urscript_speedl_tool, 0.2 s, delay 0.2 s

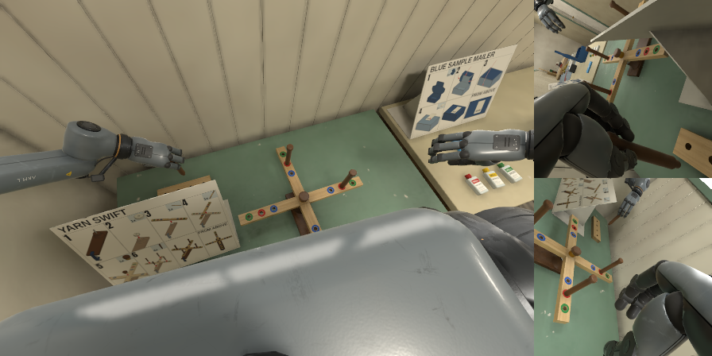R 459 470 281, -12 94 32, -97 -18 16, 38, tips 17 20 123, 26 74 125, 6 74 124, -15 74 121. L -297 580 332, 11 92 37, -99 5 16, 9, tips 16 -34 123, 25 -59 125, 6 -60 125, -13 -54 121. Base. Head -14 64. Camera 791, 0 90 44, 100 0 0

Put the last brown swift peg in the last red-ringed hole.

speedl(in_tool([0.000, 0.000, 0.000, 0.00, 0.00, 0.00]), a=5) # right
rq_move(154) # right
set_thumb([0.000, 0.000, 0.000]) # right
set_index([0.000, 0.000, 0.000]) # right
set_middle([0.000, 0.000, 0.000]) # right
set_ring([0.000, 0.000, 0.000]) # right
speedl(in_tool([-0.082, -0.223, -0.019, -0.12, 0.01, -0.17]), a=5) # left
rq_move(255) # left
set_thumb([-0.003, 0.005, 0.000]) # left
set_index([0.000, 0.000, 0.000]) # left
set_middle([0.000, 0.000, 0.000]) # left
set_ring([0.000, 0.000, 0.000]) # left
set_base([0.000, 0.000, 0.00])
set_head([0.00, 0.00])
